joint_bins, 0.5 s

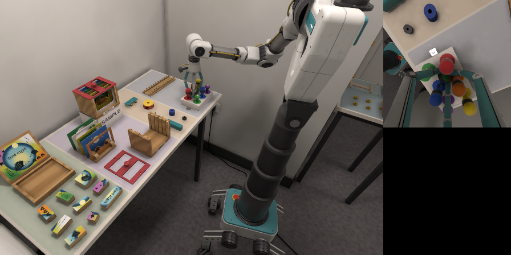R joints 9 39 -19 109 42 -102 101, 450 -356 859, -2 1 -100, 28 -96 -1, 22, tips 0 -20 202, 8 5 200, -18 13 203. Torso joints 513. Base. Camera 216 709 1595, 16 -72 -68, -97 -25 4

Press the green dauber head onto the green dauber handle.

128 128 129 130 129 126 129 11 128 128 128 127 127 128 128 128 128 128 128 128 128
